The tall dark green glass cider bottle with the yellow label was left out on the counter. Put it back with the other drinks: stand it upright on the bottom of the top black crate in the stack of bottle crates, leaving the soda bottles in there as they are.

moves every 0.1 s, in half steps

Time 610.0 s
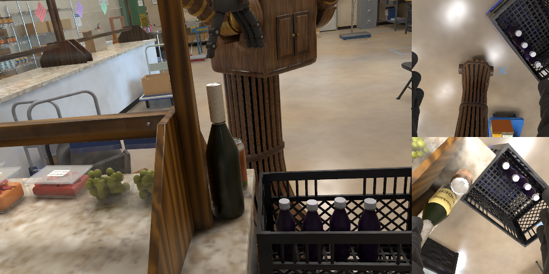C521 R512529479500600500581500558126t500425645i523574647m500574647r477574647e456477545 L654506506500600500419500442126t500576645i523426647m500426647r477426647e634476585

hold
R500498500
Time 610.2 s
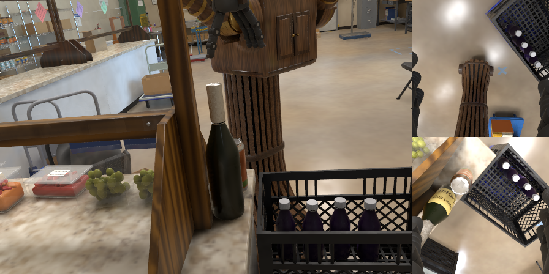C521 R512529479500600500581500558126t500425645i523574647m500574647r477574647e456477545 L654506506500600500419500442126t500576645i523426647m500426647r477426647e634476585

Re503498503 L500508500e500508500
R500498502e506500507 L500516502e499514502
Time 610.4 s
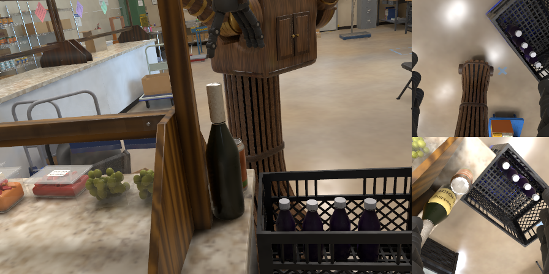C521 R512529479500600500581500558126t500425645i523574647m500574647r477574647e457477545 L654508506500600500419500442126t500576645i523426647m500426647r477426647e634477585

Re511500510 L500522502e500522500
Re513500511 L500526502e500530500
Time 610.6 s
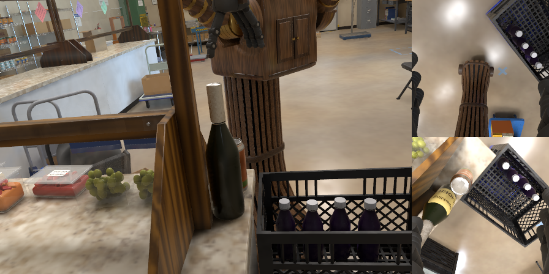C521 R512529479500600500581500558126t500425645i523574647m500574647r477574647e458477546 L654510506500600500419500442126t500576645i523426647m500426647r477426647e634479585

Re515502511 L500532502e500534500
Re517504512 L500536502e500538500
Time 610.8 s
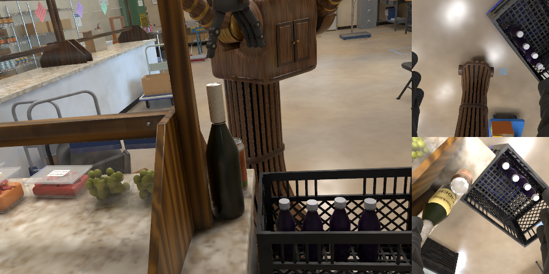C521 R512529479500600500581500558126t500425645i523574647m500574647r477574647e459477547 L654514507500600500419500442126t500576645i523426647m500426647r477426647e634483585

Re517506512 L498538500e500540500
Re517508512 L498538500e500540500
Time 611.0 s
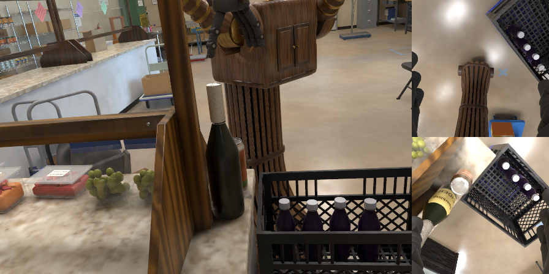C521 R512529479500600500581500558126t500425645i523574647m500574647r477574647e461478549 L654519506500600500419500442126t500576645i523426647m500426647r477426647e634488585

Re517508512 L500536500e500538500
Re517510510 L500532502e500534500
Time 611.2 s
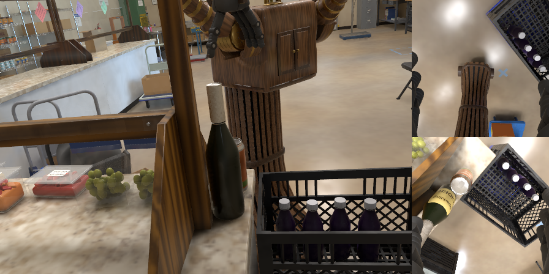C521 R512529479500600500581500558126t500425645i523574647m500574647r477574647e463479550 L654523506500600500419500442126t500576645i523426647m500426647r477426647e634492585

Re515510509 L500528502e500530500
R500500500e512508505 L500522502e500524500
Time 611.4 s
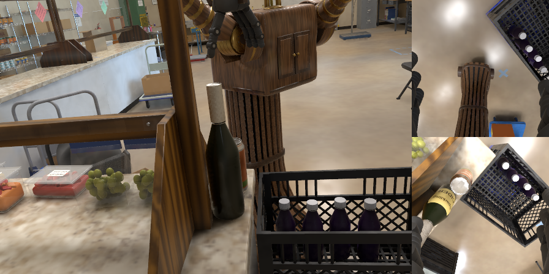C521 R512529479500600500581500558126t500425645i523574647m500574647r477574647e465480551 L654526507500600500419500442126t500576645i523426647m500426647r477426647e634495585

Re507506504 L500516500e500516500
L498508500e500510500
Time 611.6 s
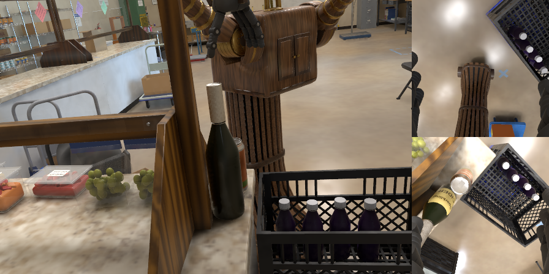C521 R512529479500600500581500558126t500425645i523574647m500574647r477574647e466481551 L654527506500600500419500442126t500576645i523426647m500426647r477426647e634497585

hold
hold
hold
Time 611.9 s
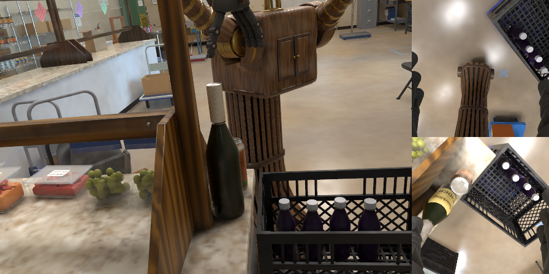C521 R512529479500600500581500558126t500425645i523574647m500574647r477574647e466481552 L654527507500600500419500442126t500576645i523426647m500426647r477426647e634498585

R497502495495510503500t500508500i500492500m500492500r500492500
R492502485491520504500t500512500i500488500m500488500r500488500
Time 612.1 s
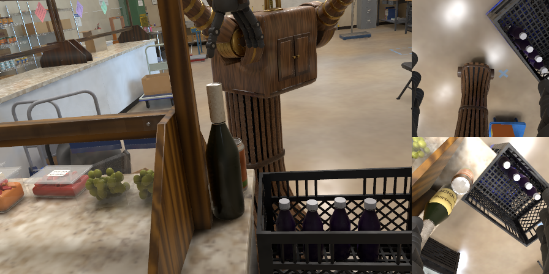C521 R511529479499600498583502555126t500426645i523572647m500572647r477572647e466481552 L654527507500600500419500442126t500576645i523426647m500426647r477426647e634498585

R488502478487532505500i500489500m500489500r500489500
R487504470481542507500t500509499i500490499m500490499r500490499 L500500500
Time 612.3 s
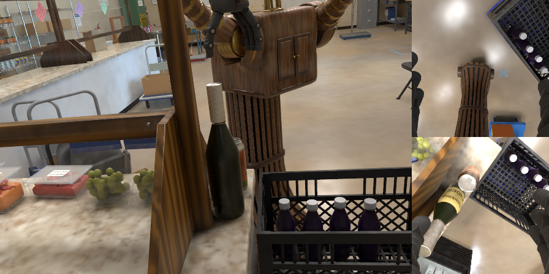C521 R510529476497600494589506545110t500435646i523563647m500563647r477563647e466481551 L654527507500600500419500442126t500576645i523426647m500426647r477426647e634498585

R486504466477550508500t500507499i500489499m500489499r500489499
R485504463475556506500t500506500i500489500m500489500r500489500
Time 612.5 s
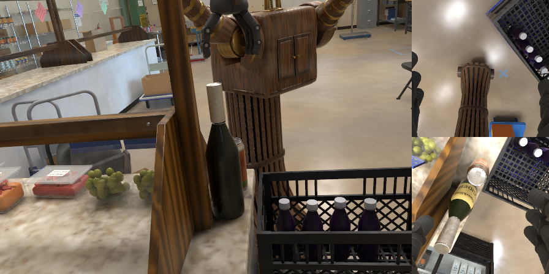C521 R508530472492599487596511527100t500439645i523557647m500557647r477557647e466481551 L654527506500600500419500442126t500576645i523426647m500426647r477426647e634498585

R484506461474558504500t500506500i500495500m500495500r500495500
R484506459471558501500t500507500i500495500m500495500r500495500
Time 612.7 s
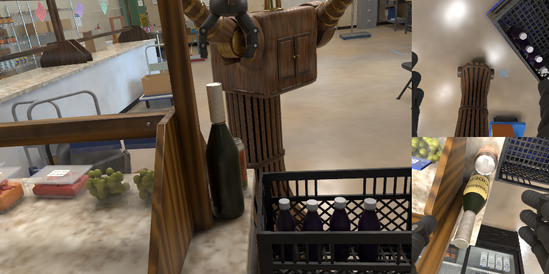C521 R507530468487597480599514504092t500441645i523551647m500551647r477551647e467481551 L654527507500600500419500442126t500576645i523426647m500426647r477426647e634498585

R485506456471558499500t500508500
R487508454470556497500t500501500i500497500m500497500r500497500
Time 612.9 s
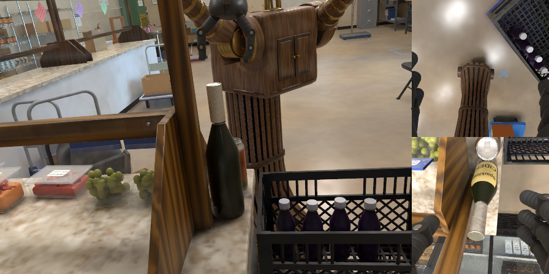C521 R505531462482594473597513480086t500445645i523549646m500549646r477549646e468481550 L654527506500600500419500442126t500576645i523426647m500426647r477426647e634498585

R488508458474548496500t500512500i500491500m500491500r500491500
R491506463478540495500t500503499i500499500m500499500r500499500
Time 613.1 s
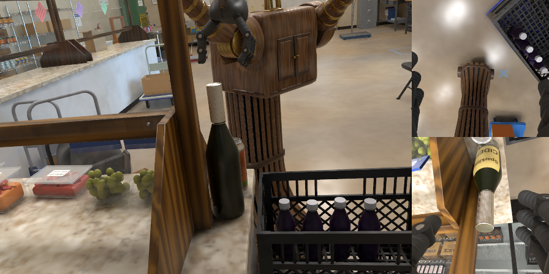C521 R503532457478592467592509461082t500447645i523547646m500547646r477547646e469481548 L654527506500600500419500442126t500576645i523426647m500426647r477426647e634498585

R494506467483532496500t500507500i500497500m500497500r500497500
R495506472485526498500t500499500i500503500m500503500r500503500
